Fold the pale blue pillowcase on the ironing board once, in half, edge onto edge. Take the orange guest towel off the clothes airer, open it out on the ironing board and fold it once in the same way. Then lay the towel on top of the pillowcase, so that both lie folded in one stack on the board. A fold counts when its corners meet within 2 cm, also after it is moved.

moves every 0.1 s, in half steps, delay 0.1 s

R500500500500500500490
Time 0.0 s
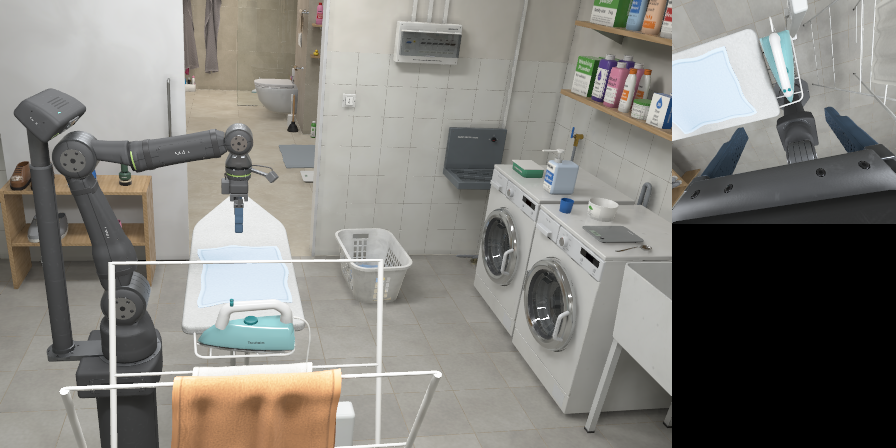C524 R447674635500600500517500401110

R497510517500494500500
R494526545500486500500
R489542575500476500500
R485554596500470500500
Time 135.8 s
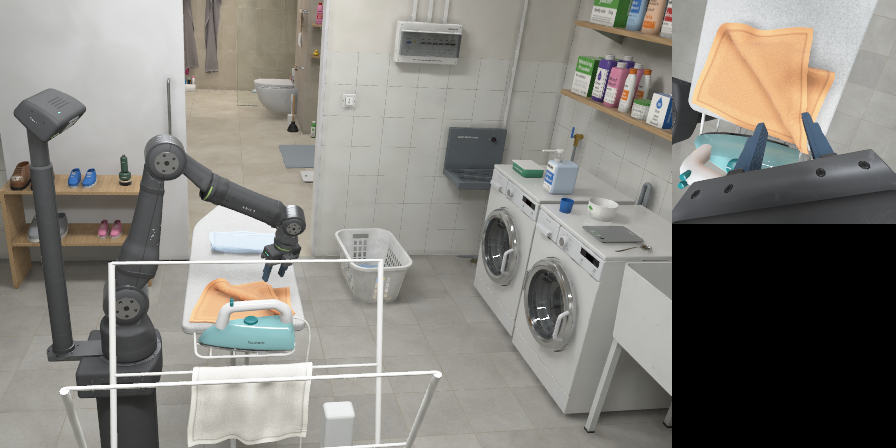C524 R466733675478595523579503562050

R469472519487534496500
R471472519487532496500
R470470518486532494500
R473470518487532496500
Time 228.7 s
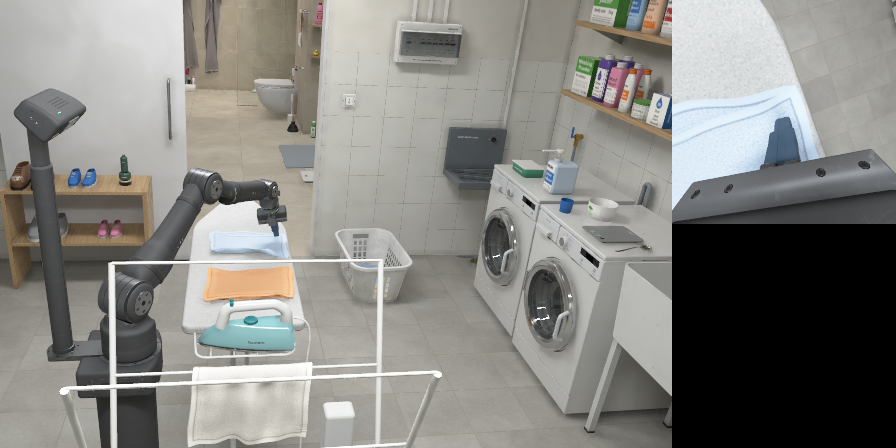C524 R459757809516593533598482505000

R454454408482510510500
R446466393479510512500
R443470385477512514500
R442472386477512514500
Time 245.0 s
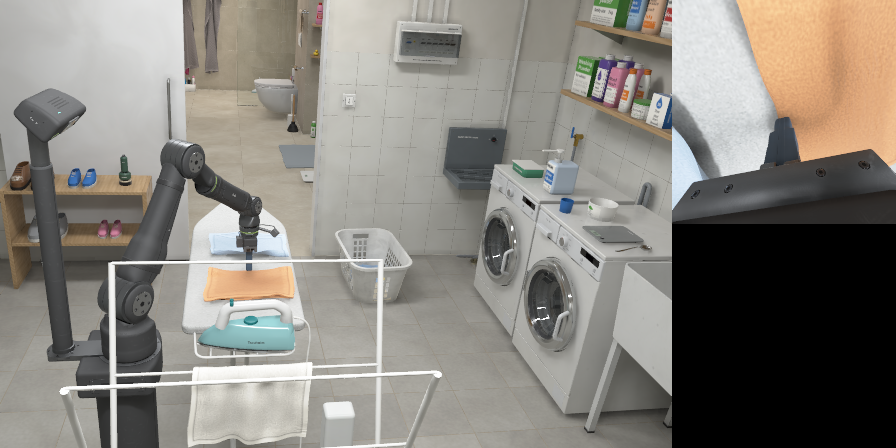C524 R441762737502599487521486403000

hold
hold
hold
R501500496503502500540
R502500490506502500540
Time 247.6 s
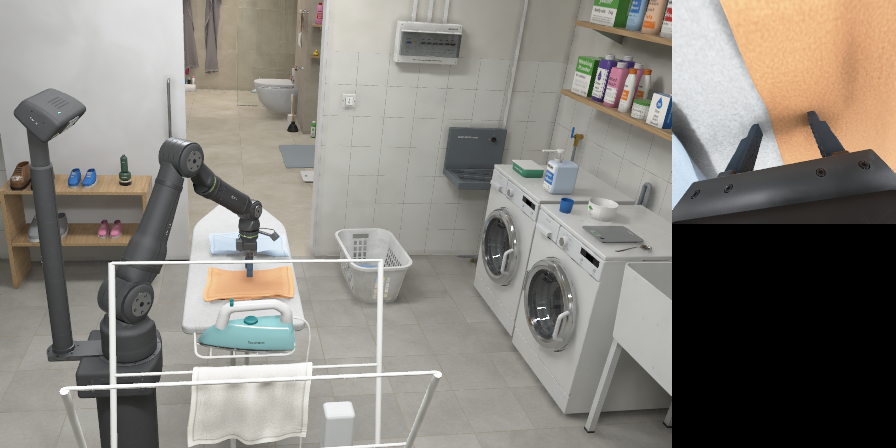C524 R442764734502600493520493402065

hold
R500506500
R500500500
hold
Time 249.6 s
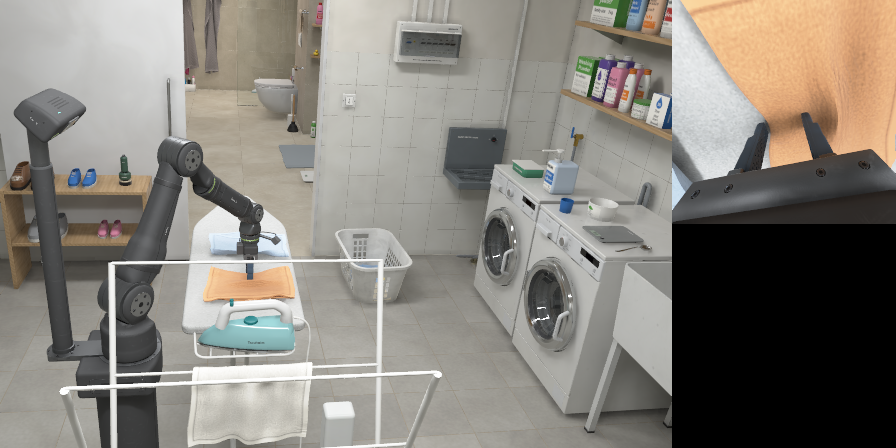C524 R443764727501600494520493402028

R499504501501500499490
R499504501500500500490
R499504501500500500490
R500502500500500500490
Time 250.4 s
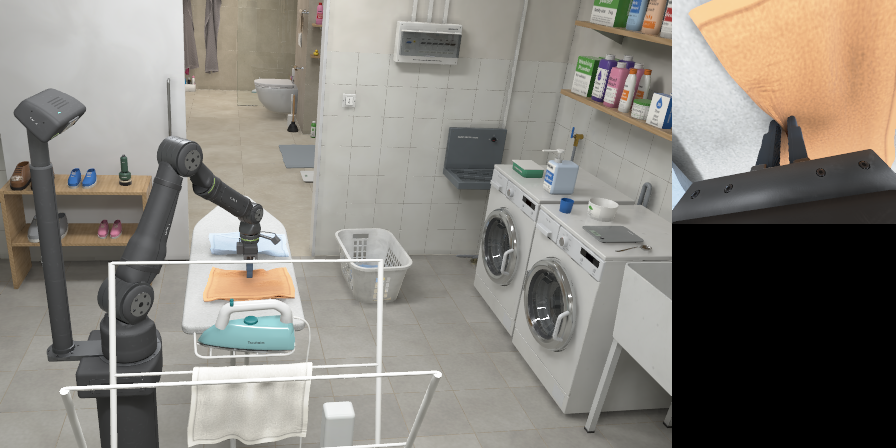C524 R443764727501600494520493402009

hold
hold
hold
R499504501500500500490
hold
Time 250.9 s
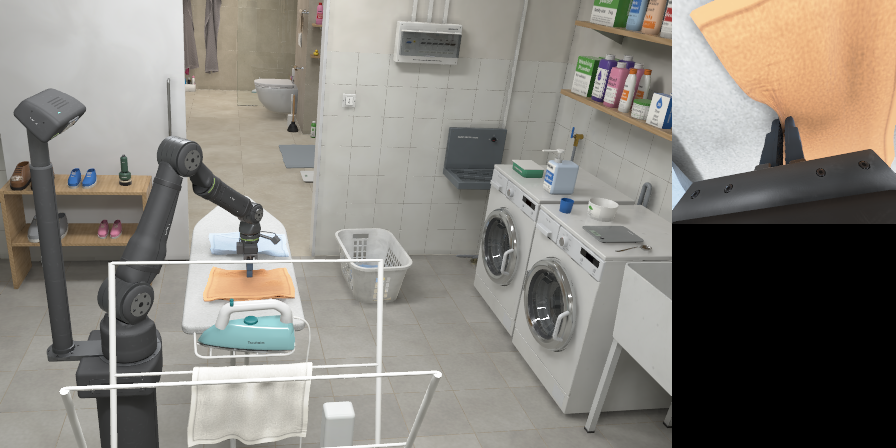C524 R443764727501600493520493402005

hold
hold
R497484517
R494462531500500500500
R494448542499500499500
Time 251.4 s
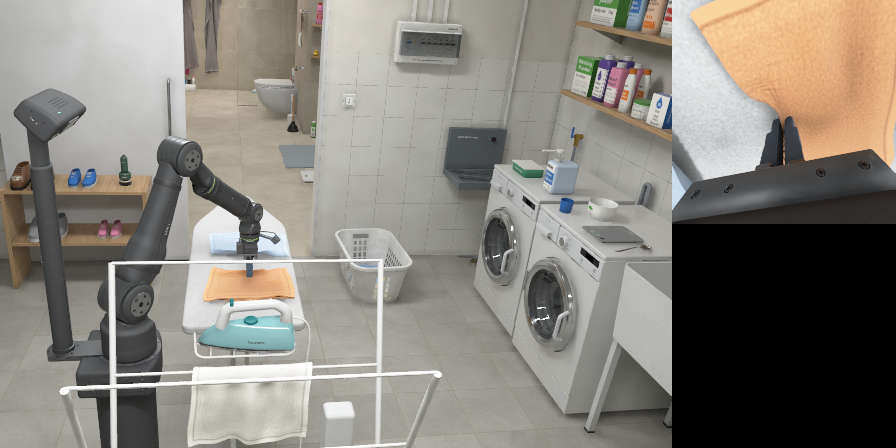C524 R443762729501600493520493402005

R494448542496502499500
R492448547493502499500
R494450545490502498500
R494454548490502498500
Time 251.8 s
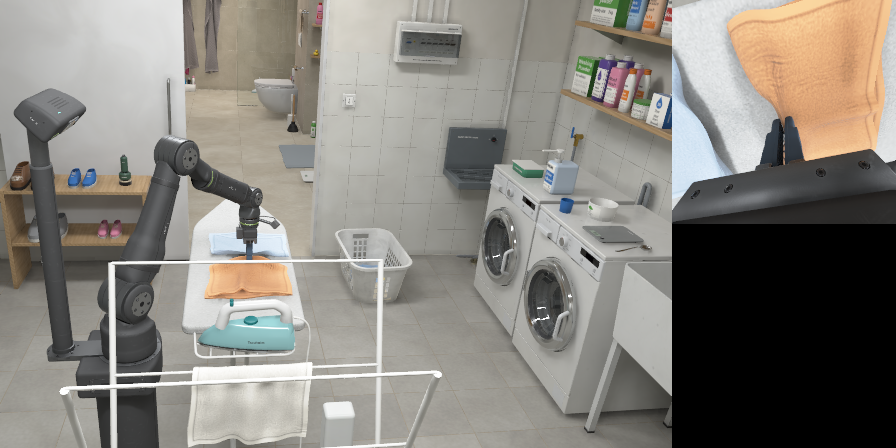C524 R442751738502599490518490402005

R494456551490504498500
R494462554493502499500
R494464554494502500500
R495472549
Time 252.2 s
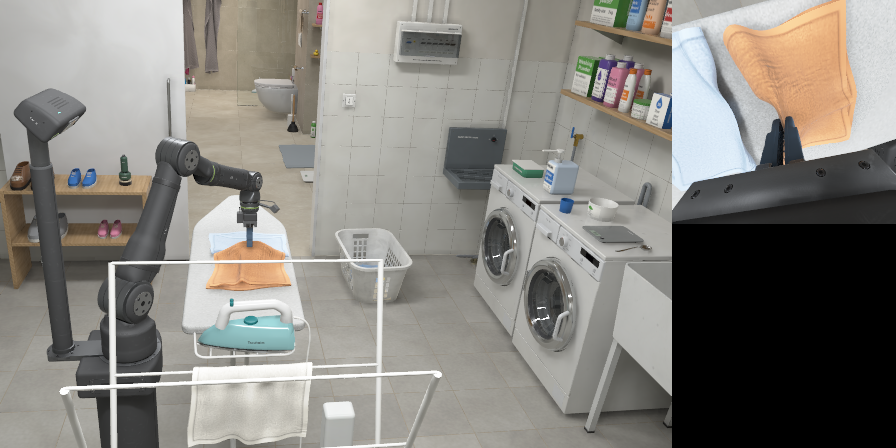C524 R440743749503599484517484403005

R495478541
R497488523
R499496507
hold
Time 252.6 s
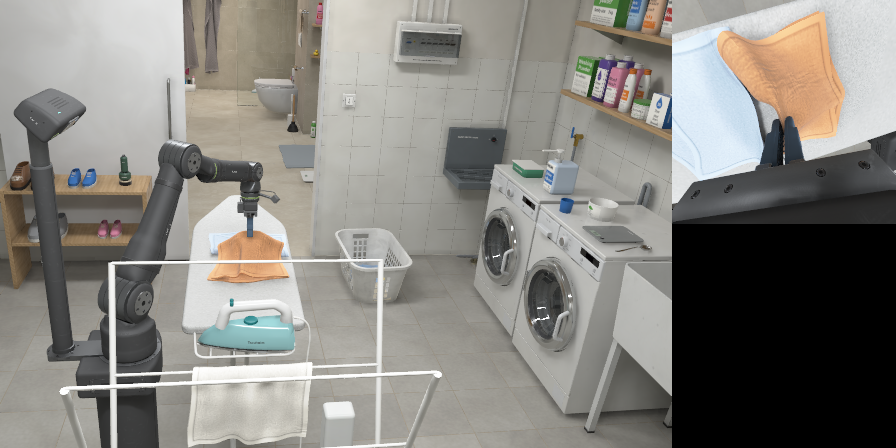C524 R440739756502599483516483403005

R500500500
R500500500499500499500
hold
hold
hold
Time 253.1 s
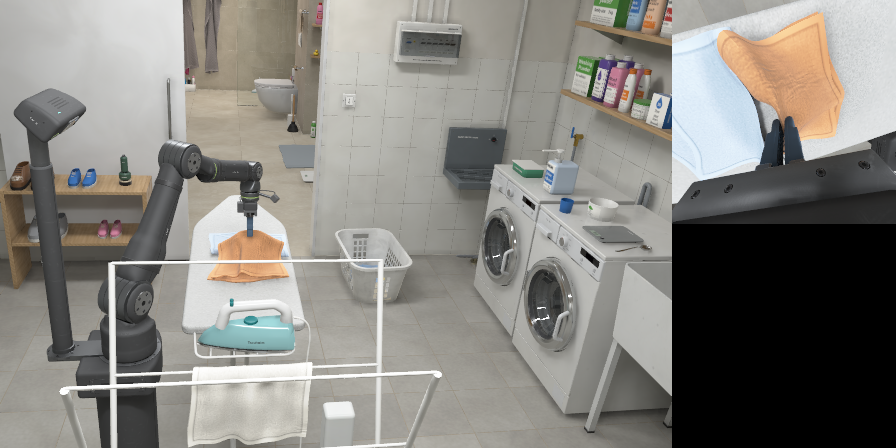C524 R439739756503599483516483403005

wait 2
R498498518500502500500
R497496540
R495498555501504499500
R494496559501506499500
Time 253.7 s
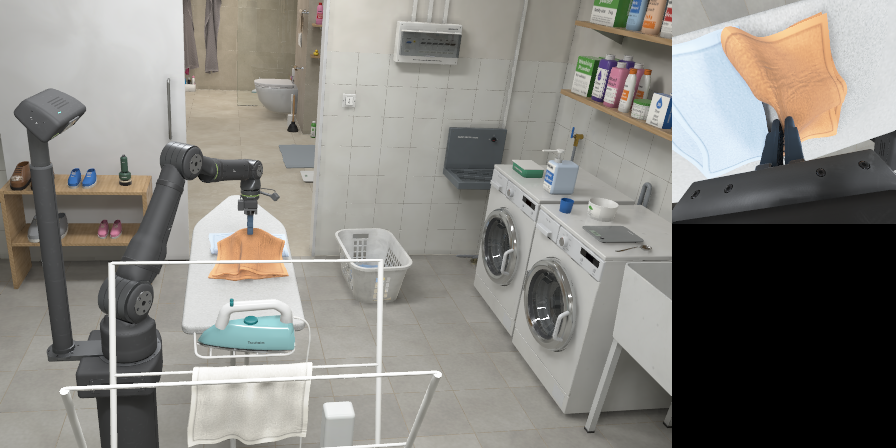C524 R439738762503599484515484402005

R494496562501506499500
R495496561503506500500
R495496555503506500500
R498498547501504499500
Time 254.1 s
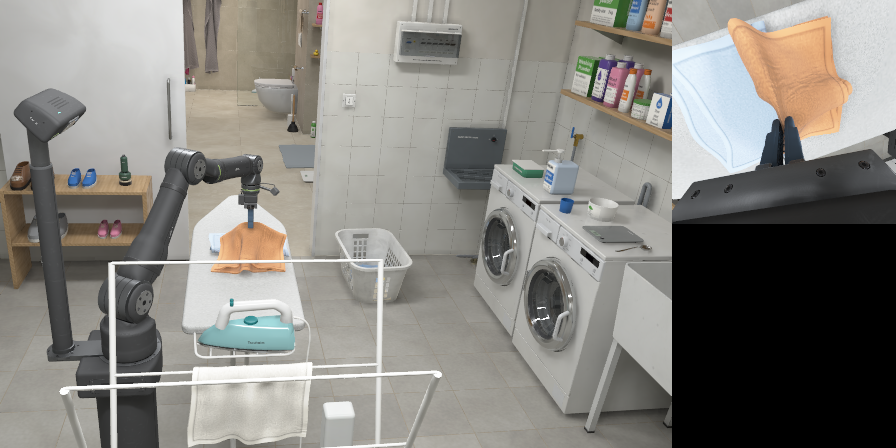C524 R438738774502599485511485402005

R498498527501502499500
hold
R500498500
hold
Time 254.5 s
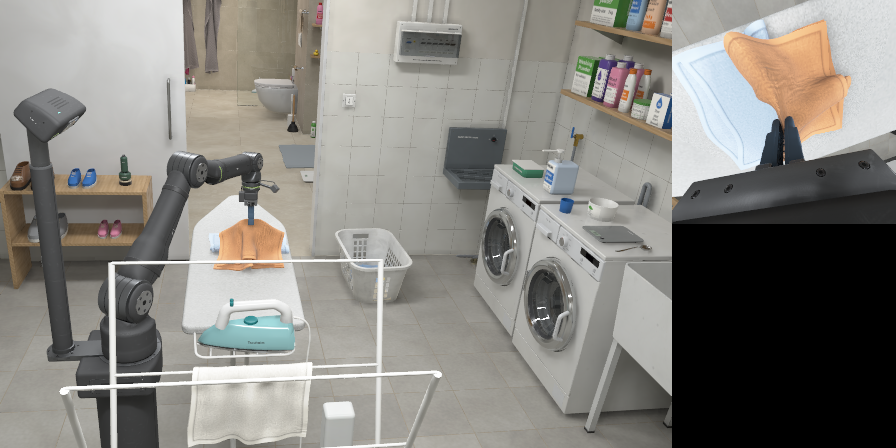C524 R438737778503599486510486402005

R500500500
hold
hold
hold
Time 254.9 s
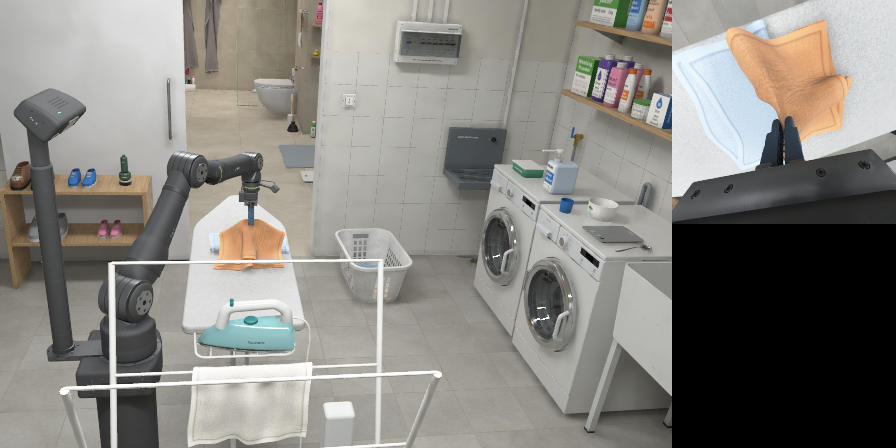C524 R438737778503599486510486402005

hold
hold
hold
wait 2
R500486503503502500500
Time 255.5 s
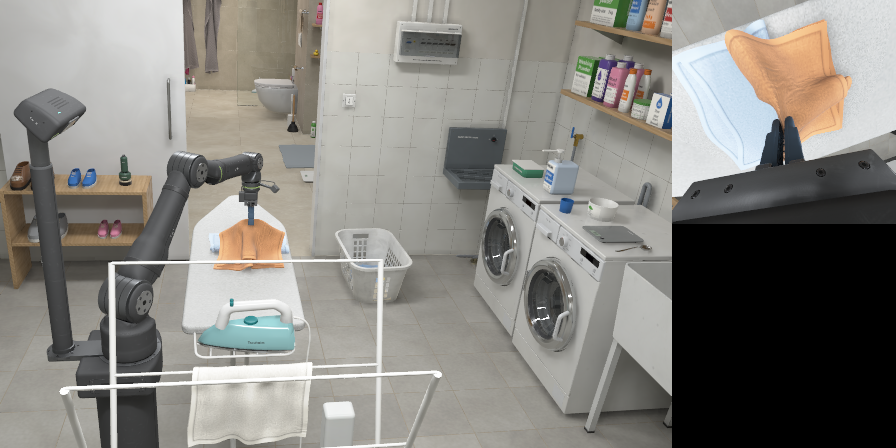C524 R438737778503599486510486402005

R500470506
R498460510504502501500
R497462517504502501500
R495464524
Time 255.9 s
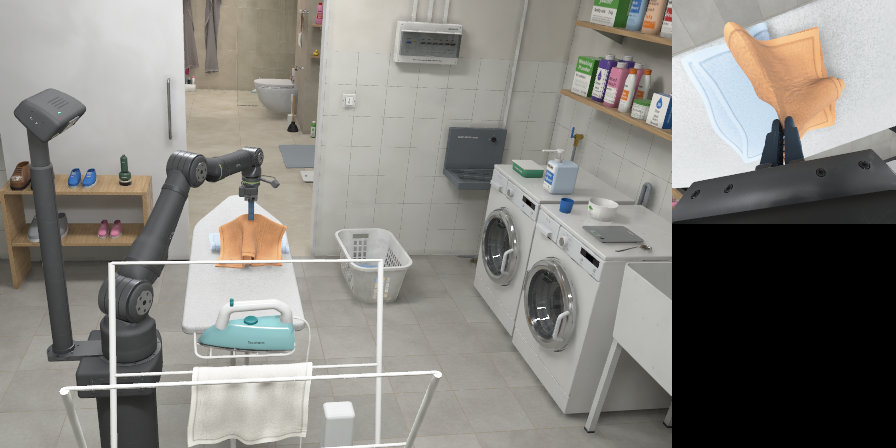C524 R437731780502599489509489401005

R494470531
R494476531
R495482527
R497488517
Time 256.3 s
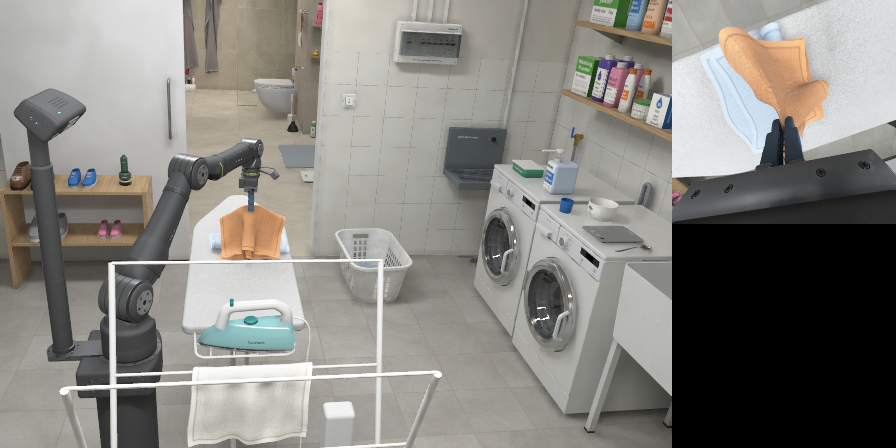C524 R436725786502599489509489401005

hold
hold
hold
hold
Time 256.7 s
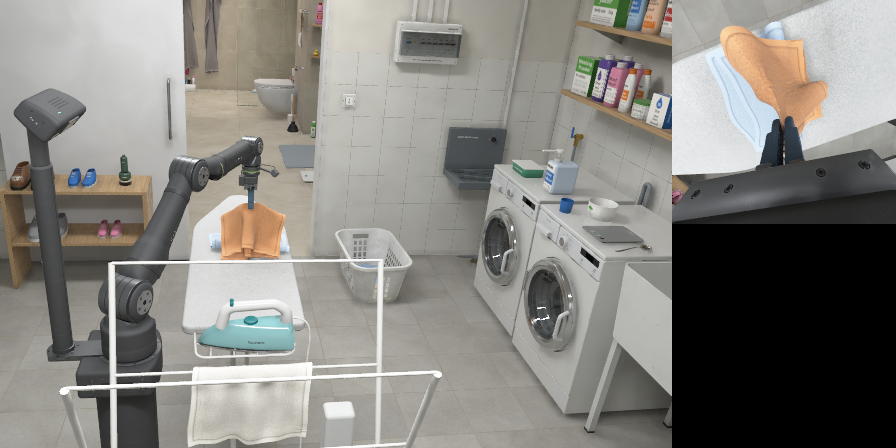C524 R436725787502599489509489401005

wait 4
R497514517504500501500
R494528534507500501500
R491544545507500501500
R491546542507500501500
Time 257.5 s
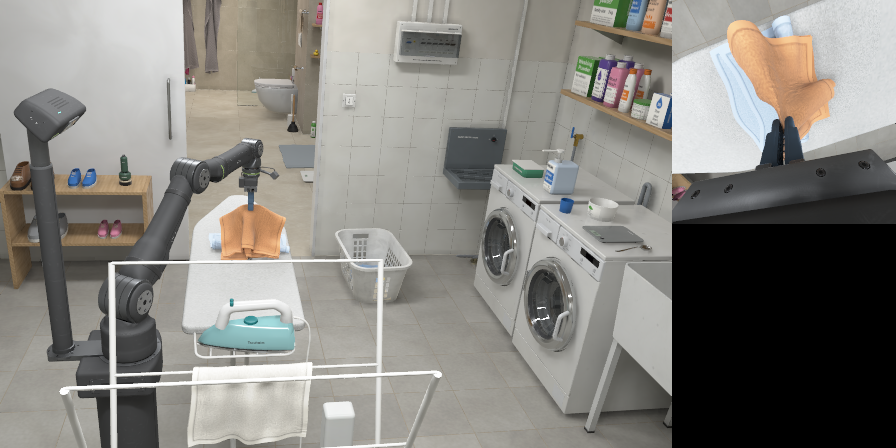C524 R435729792501600492509492401005

R491554542507500501500
R492556538507500501500
R494560534507500501500
R497562528507502501500
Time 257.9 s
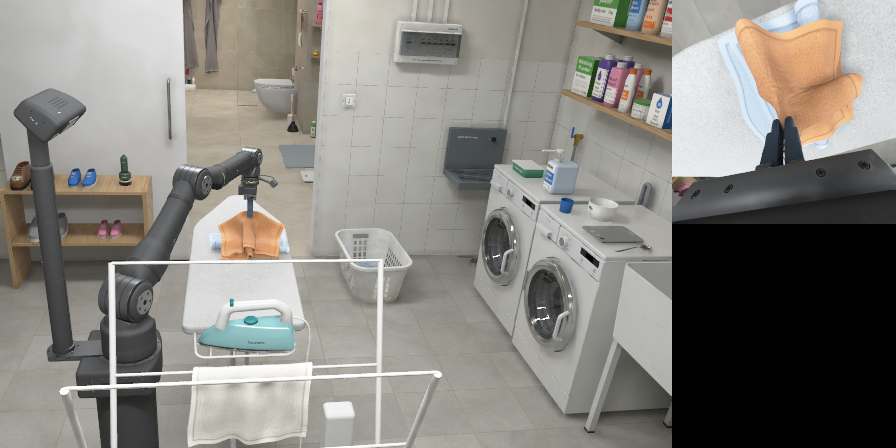C524 R434741800500600496510496401005

R497560523506502500500
R496562518506500500500
R497554511
R499548507
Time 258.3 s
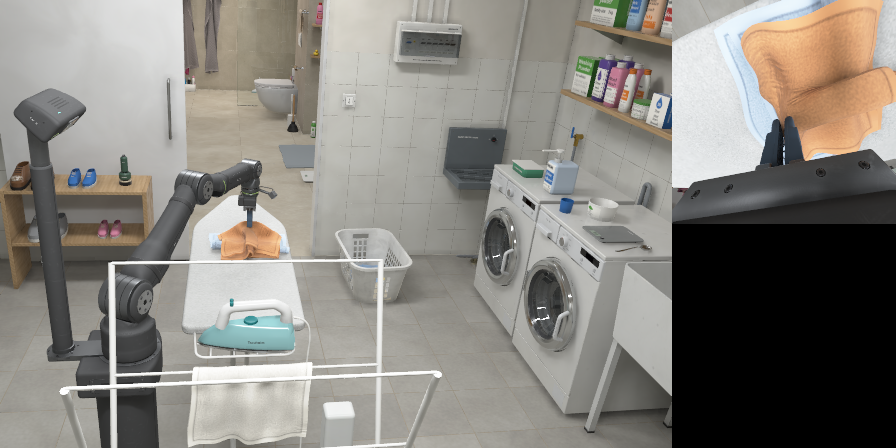C524 R433753804500600499510499400005

R499540504
R499536504
R499524501
hold
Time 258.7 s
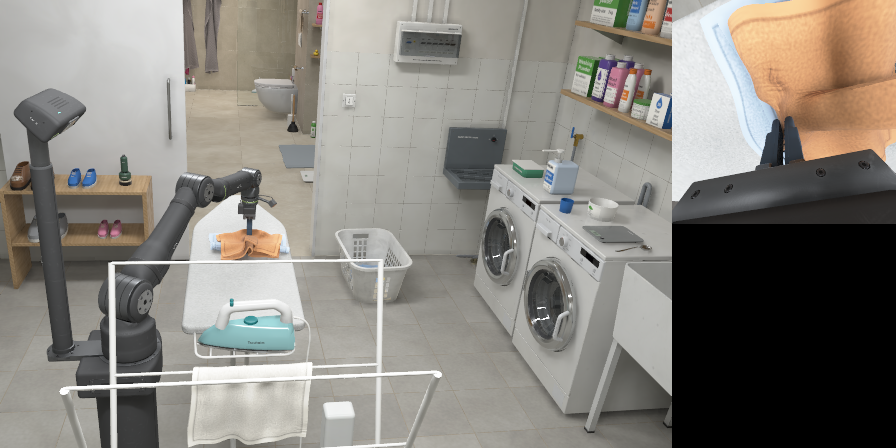C524 R433761804500600500509500400005

R500500500
hold
R500500500501500501540
R500500500501500501540
R500500500501500499540
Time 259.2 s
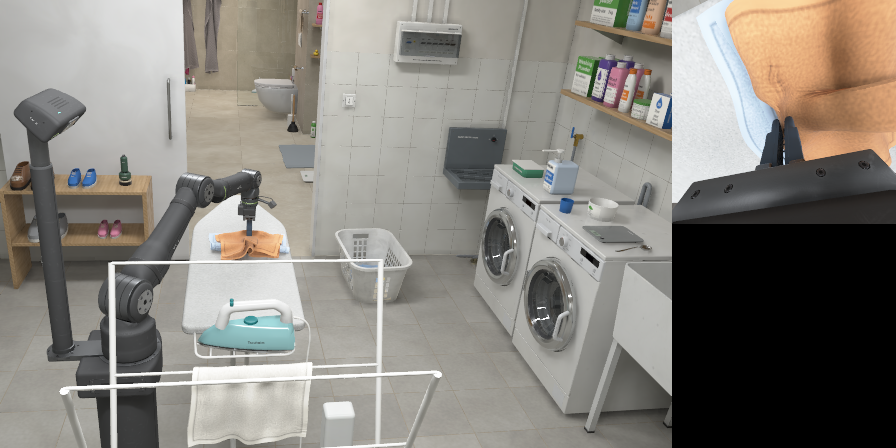C524 R433761804499600500510500400011

R500500500501500499539
R500500500
hold
hold
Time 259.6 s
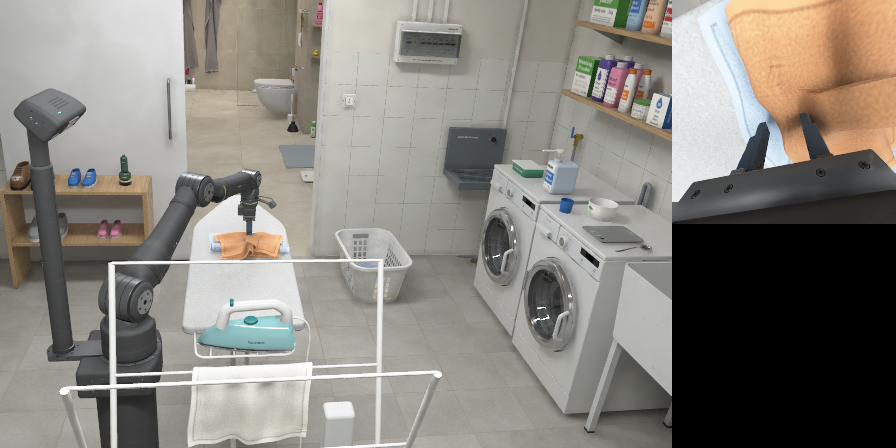C524 R433761804500600501510501400045

hold
hold
hold
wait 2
R500466500
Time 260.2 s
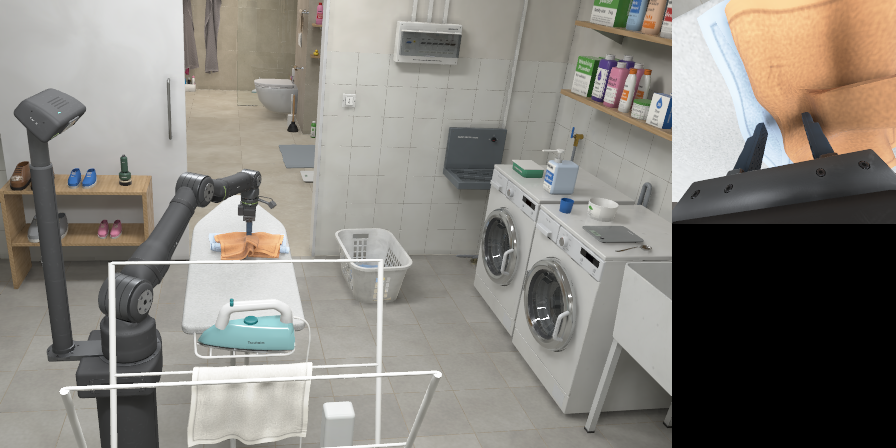C524 R433761804500600501510501400050

R503432494500496500500
R514410475500482500500
R527416451499464501500
R539430425500446500500
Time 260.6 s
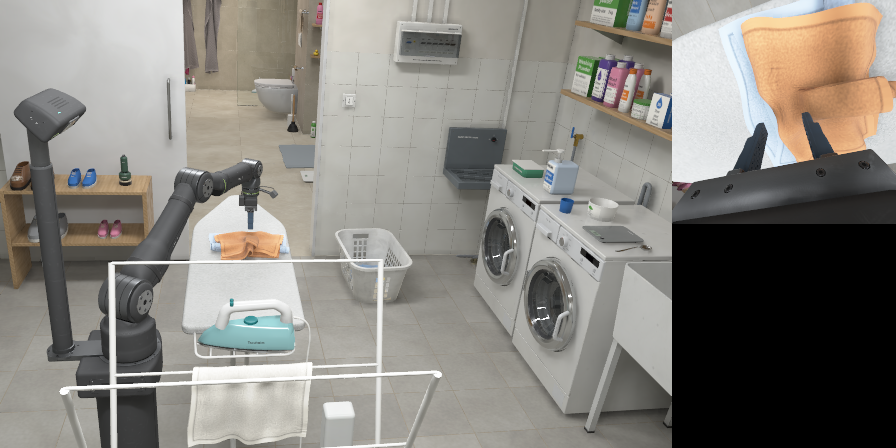C524 R435745800500600501522501402050

R546446410499434499500
R551458403499430499500
R551460406497430500500
R549460407499432501500
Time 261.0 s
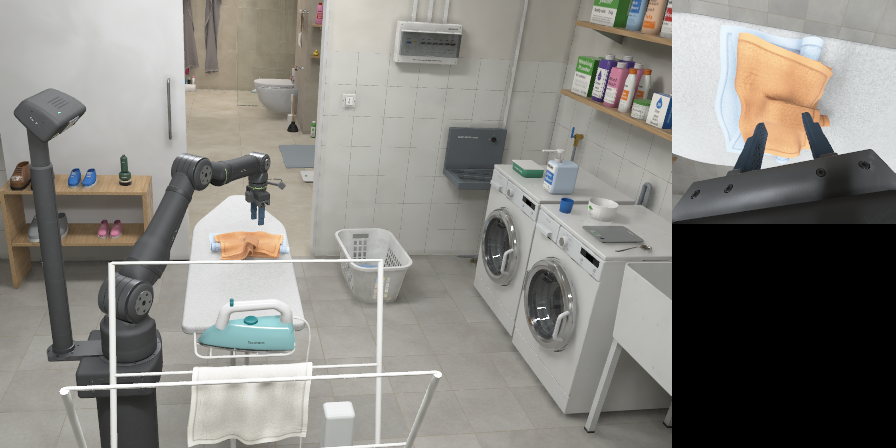C524 R445735781500600500564500423050

R545464417499436501500
R539468428499446499500
R529474444499458499500
R516486468499476499500
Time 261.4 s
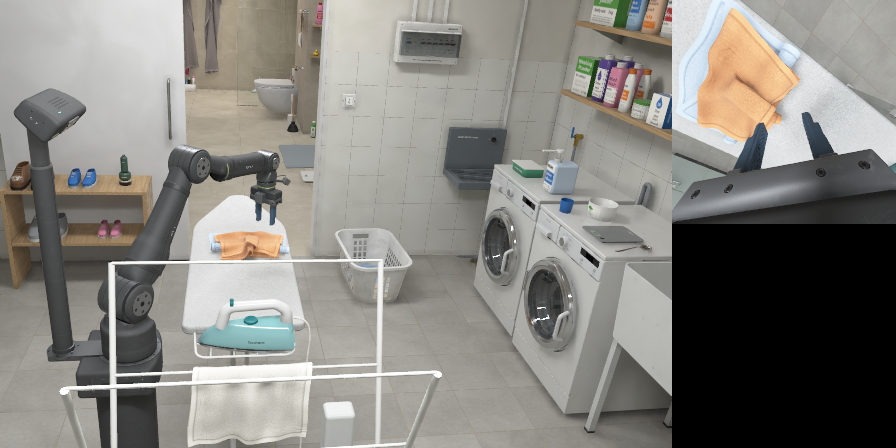C524 R453729766500600500589500454050

hold
hold
hold
R508512511500514500460
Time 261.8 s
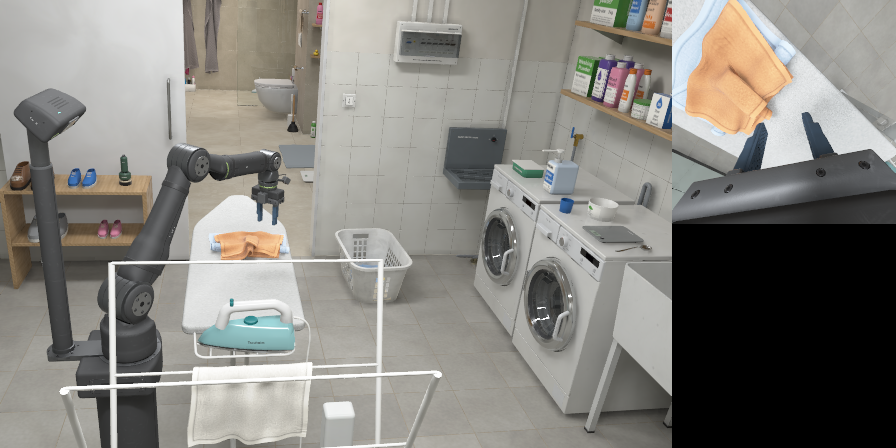C524 R454728764500600500590499457050

R517524523500532500460
R528540534500548500460
R531546540500556500500
R536552546501562501460
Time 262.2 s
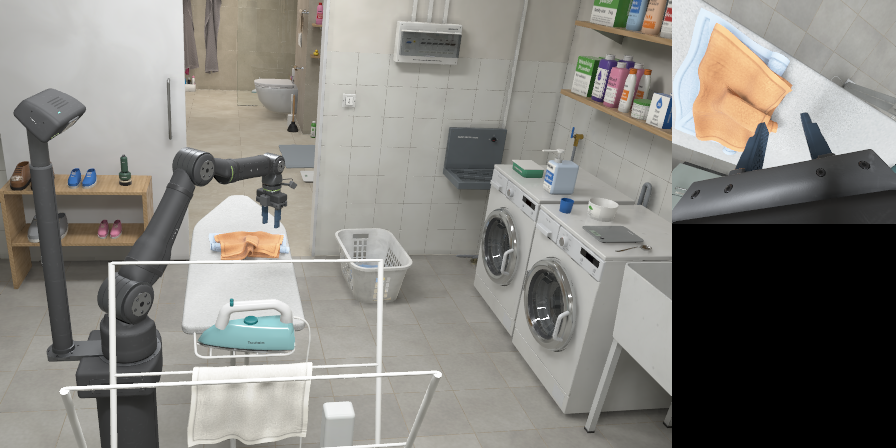C524 R459735770500600499574499432025

R538554547503566500475
R539556549501568499500
R538556547500566500500
R531556540500554500500
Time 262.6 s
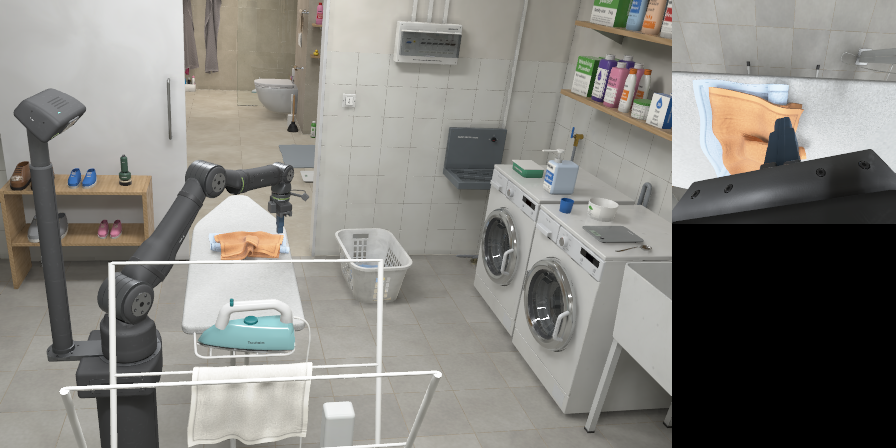C524 R466746780500600499535500406000

R522556529501540499500
R510552516501522499500
R506548506
R501542501
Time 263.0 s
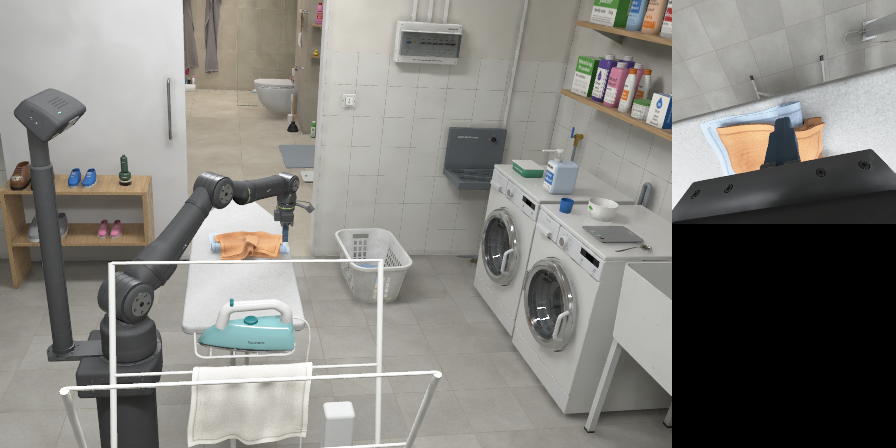C524 R470757784500600500516500401000

R500536500
R500522500
R500510500
hold
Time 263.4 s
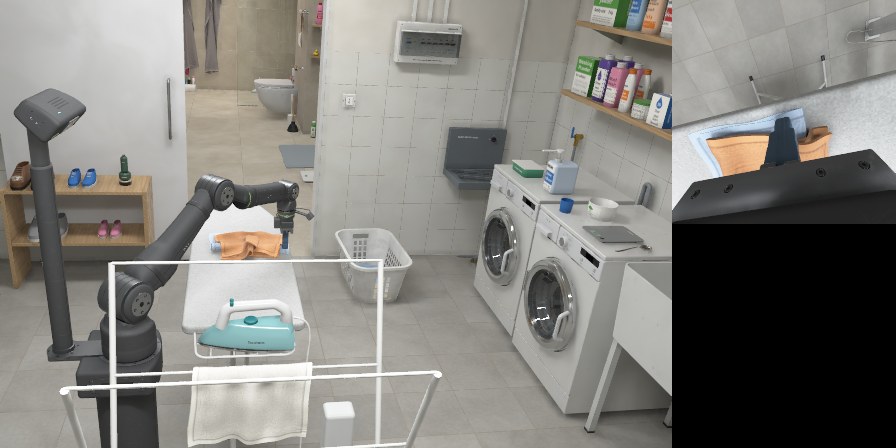C524 R470762784500600500517500401000

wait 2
R500502500
hold
R500504500
R500504500
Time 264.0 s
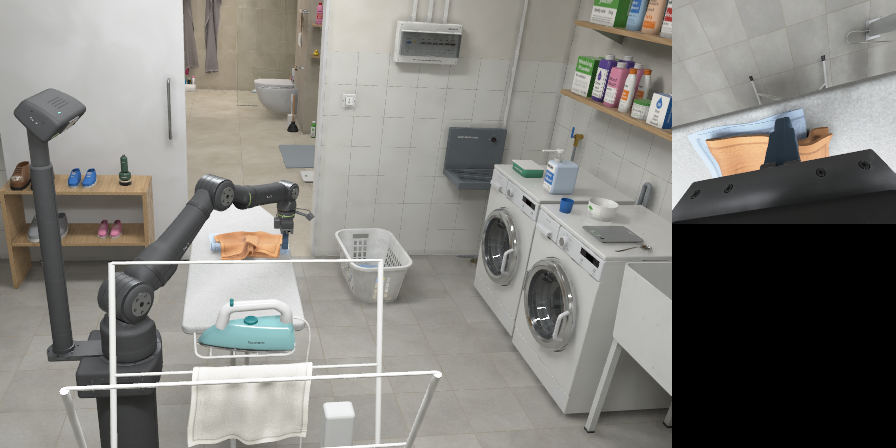C524 R470763784500600500517500401000

R500504500
R500502500
R500504500
hold
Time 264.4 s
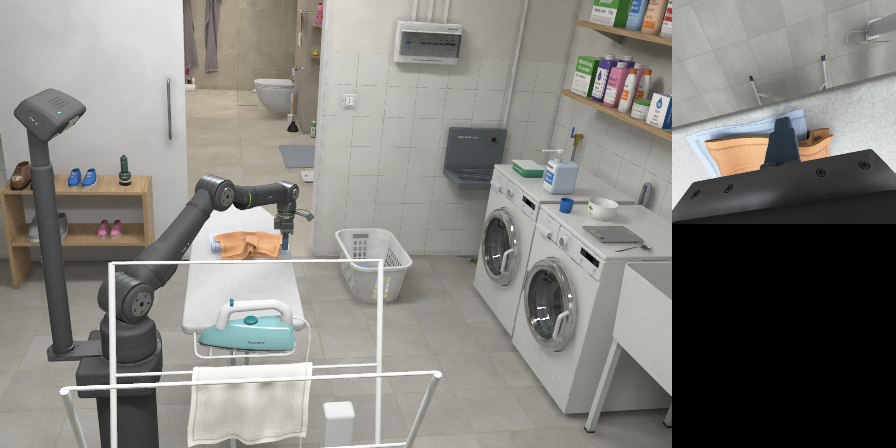C524 R470764784500600500517500401000

R499504499
hold
R500504500
hold
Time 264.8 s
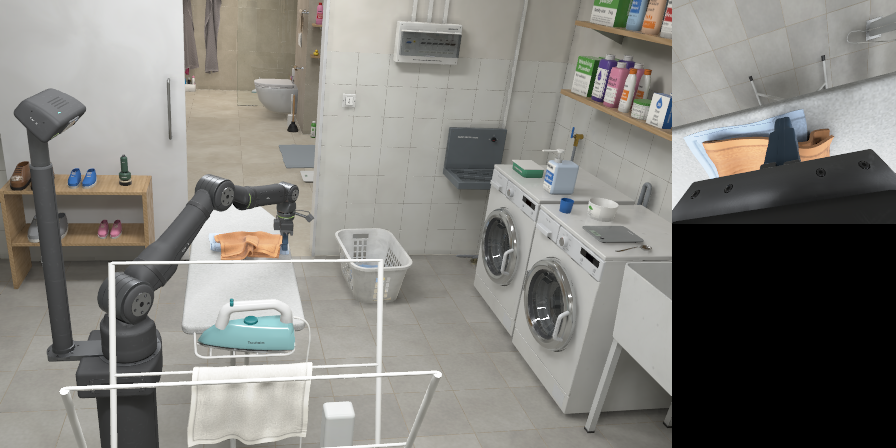C524 R470764784500600500517500401000

hold
hold
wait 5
R503500489
R503502477
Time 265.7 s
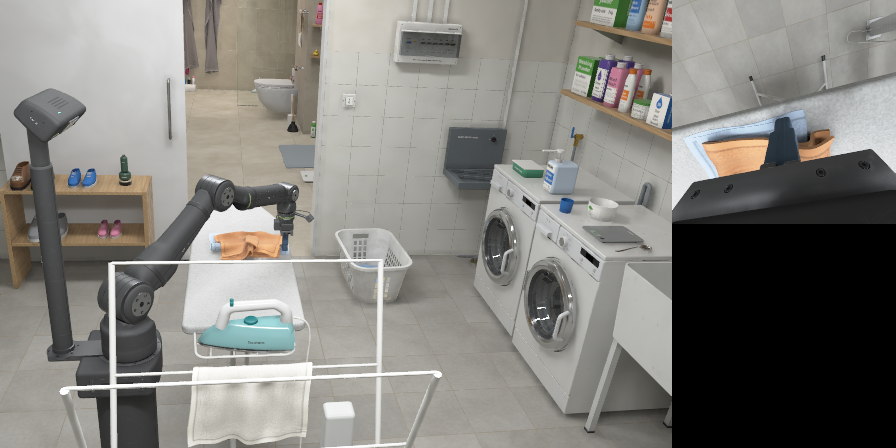C524 R470764783500600500517500401000

R506500469500502500500
R505502470
R505502470
R503502472
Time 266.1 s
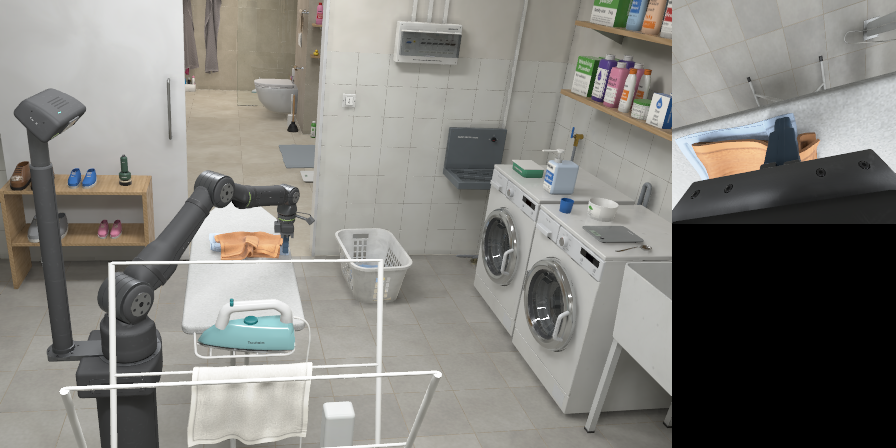C524 R471765777500600500516500401000

R505500470
R506500472
R503500483
hold
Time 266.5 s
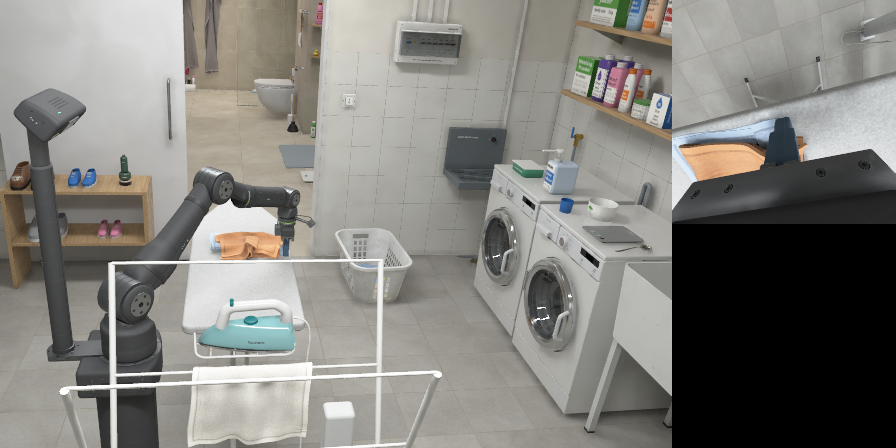C524 R471765772500600500516500401000

R500502500
hold
R500500500
hold
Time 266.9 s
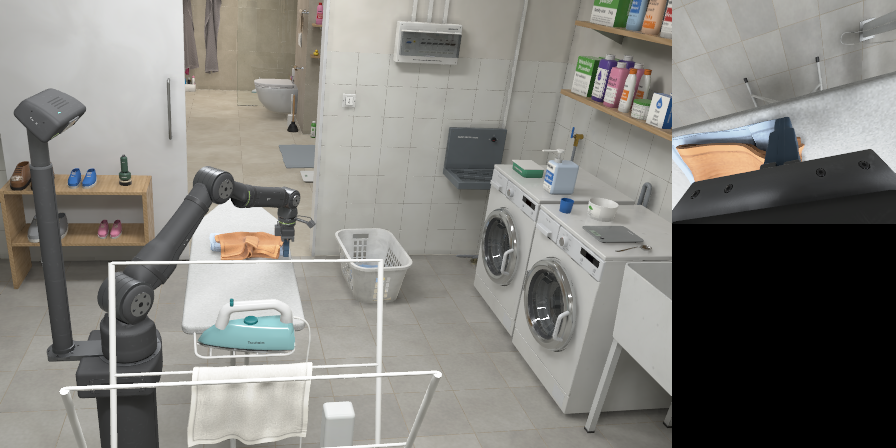C524 R471765772500600500516500401000

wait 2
R501498501
hold
R500500500
hold
R500488500
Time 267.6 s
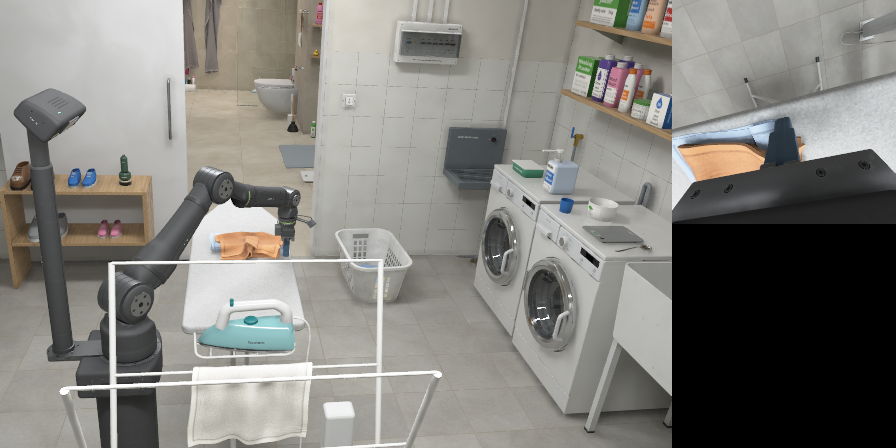C524 R472765772500600500516500401000

R500464500
R496440493500494500500
R486428477500484500500
R475426460500472500500
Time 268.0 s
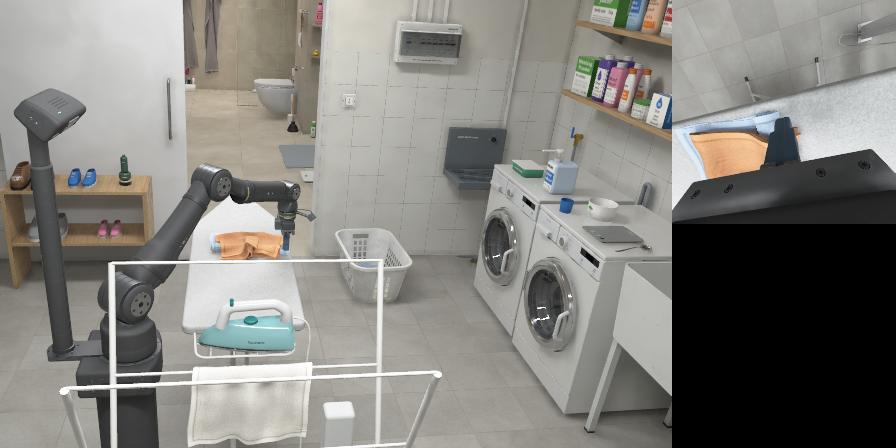C524 R470754770500600500521500402000

R467436449500464500500
R464446446500460500500
R469458452500466500500
R478472466499476501500
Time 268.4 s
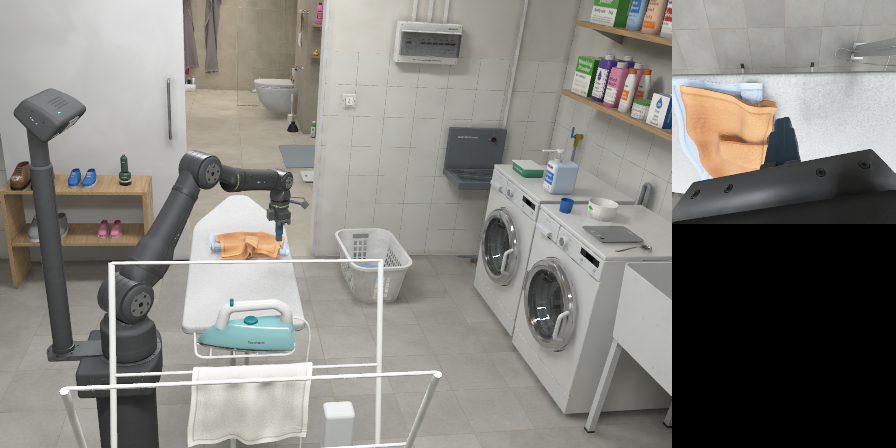C524 R464743760500600501545500411000

R489486483
hold
hold
hold
hold
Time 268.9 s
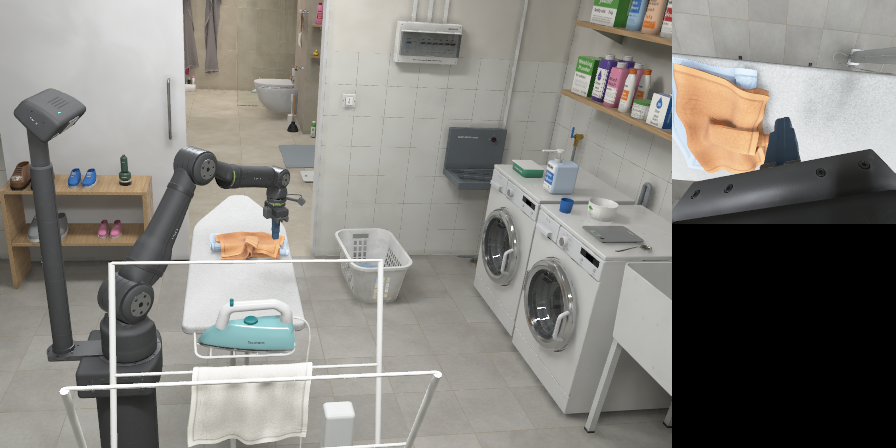C524 R462741758500600500549500413000

R501502501
hold
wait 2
R499504504500484500500
R497508508500468500500
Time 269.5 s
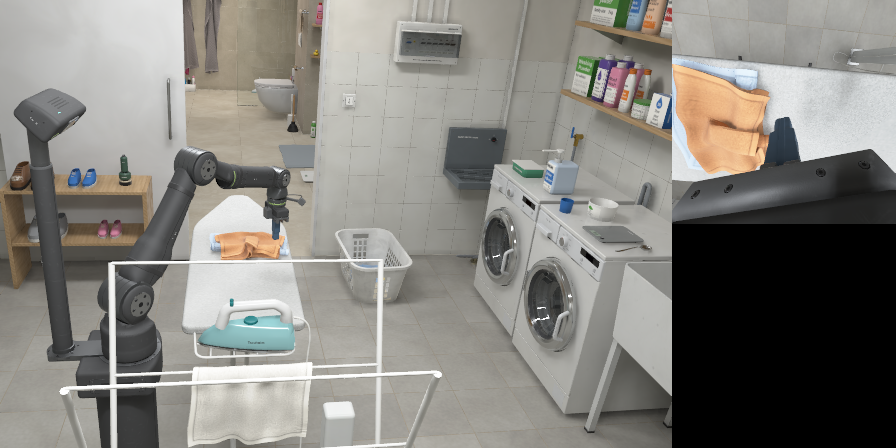C524 R462741758500600500550500413000

R494512514500452500500
R494514517500442500500
R493516521500434500500
R493518521500434500500
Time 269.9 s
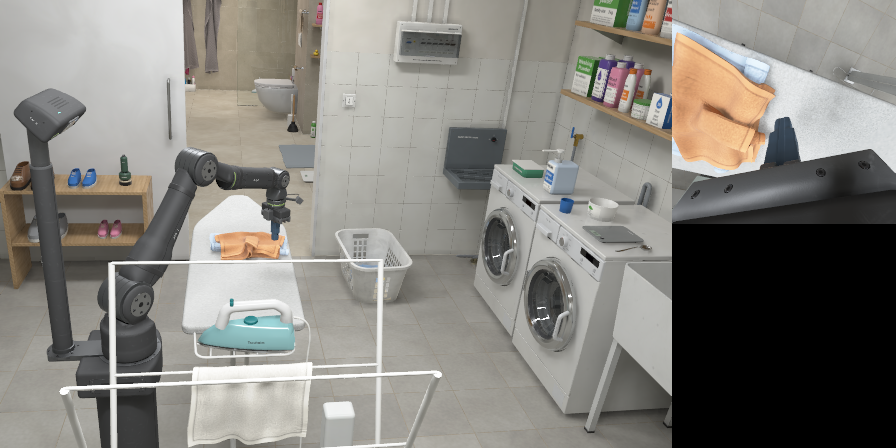C524 R461744761500600500577500436000

R493518521500432500500
R494516520500430500500
R494516520500430500500
R493520521500434500500
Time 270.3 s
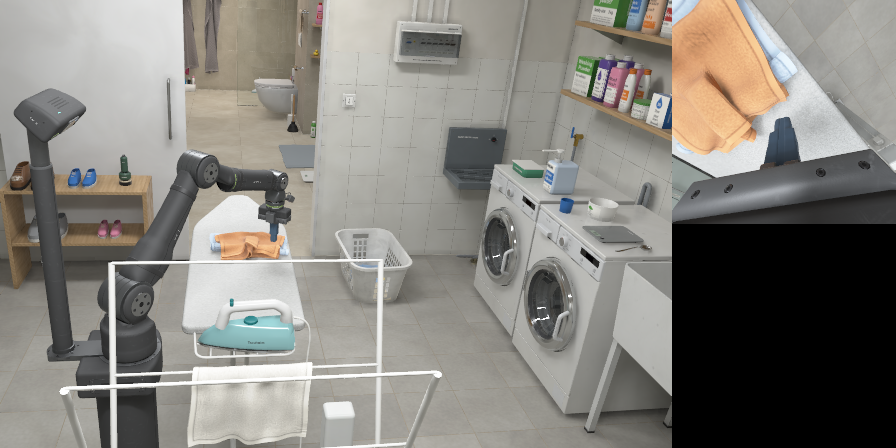C524 R460747765500600500598500480000

R494530517501450499500
R496540510501468499500
R500548503500484500500
R500546500
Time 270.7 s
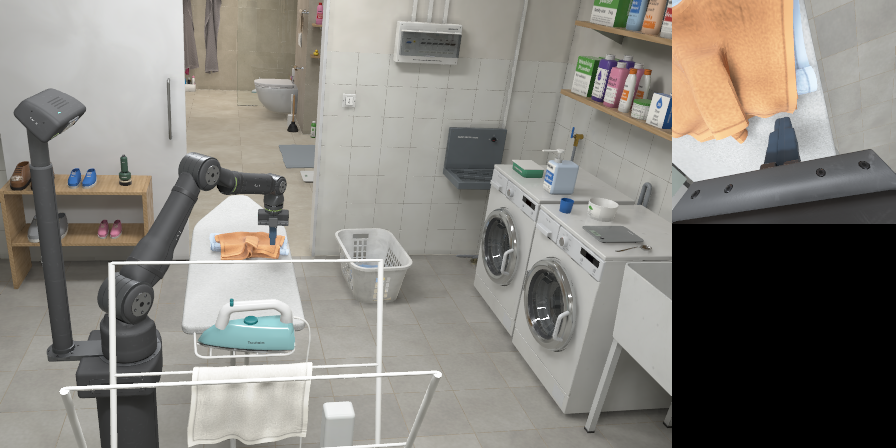C524 R459754768500600500599500512000

R500544500
R500538500
R500526500
hold
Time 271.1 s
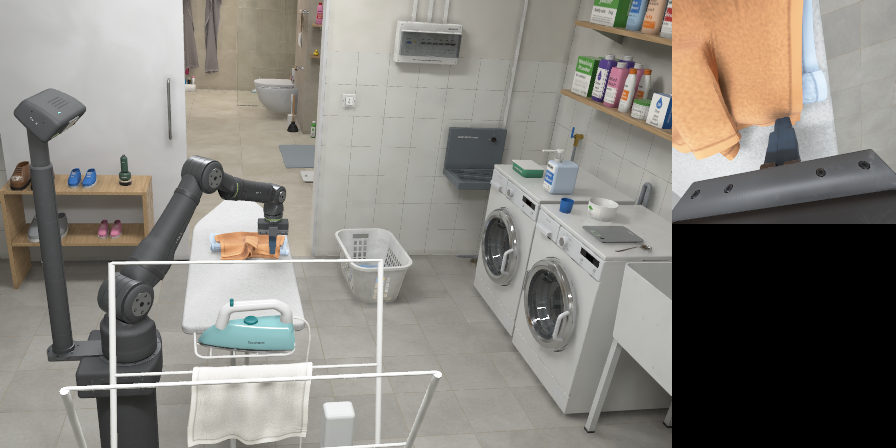C524 R459762768500600500599500513000

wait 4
R500502500
R500504500
R500504500
R500504500
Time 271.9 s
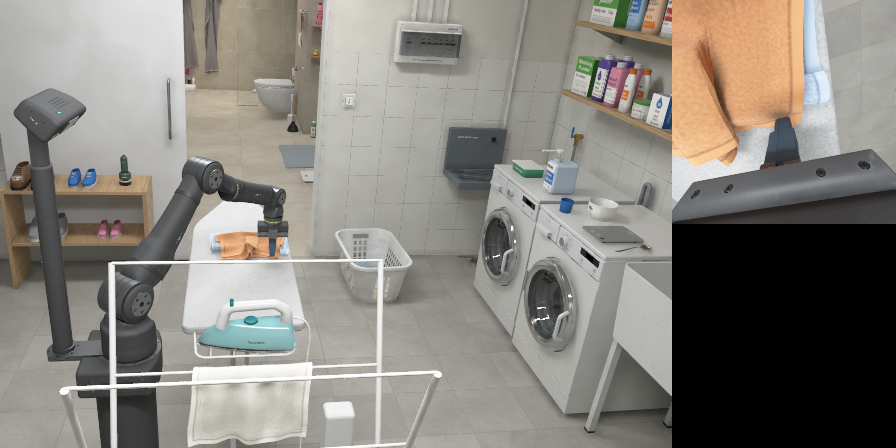C524 R459763768500600500599500513000

R500504500
R500506500
hold
R500506500
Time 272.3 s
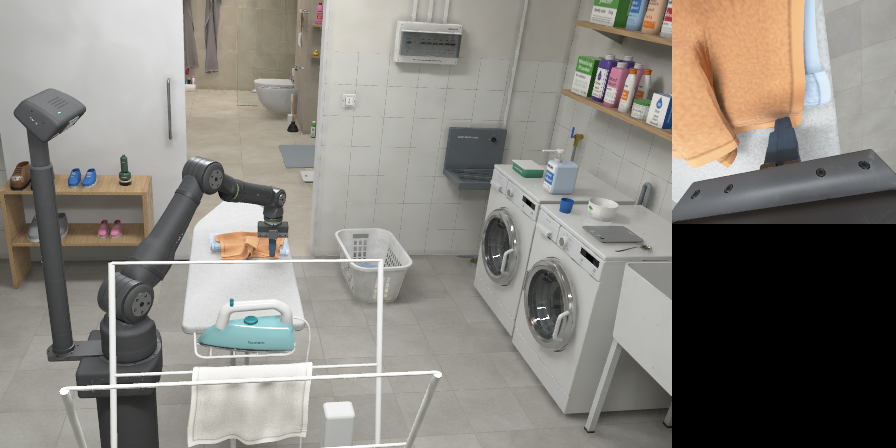C524 R459764768500600500599500513000

hold
R500506500
R500500500
hold
hold
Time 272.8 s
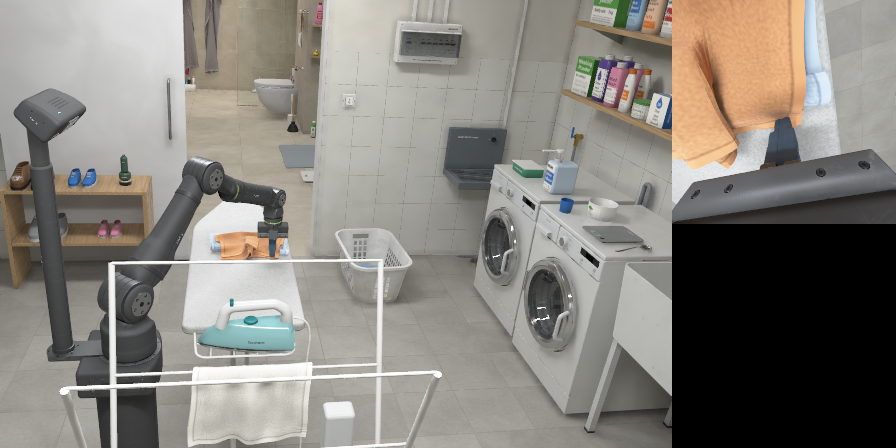C524 R459764768500600500599500513000

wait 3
R504502499
R514502500
R523502503
R527504505
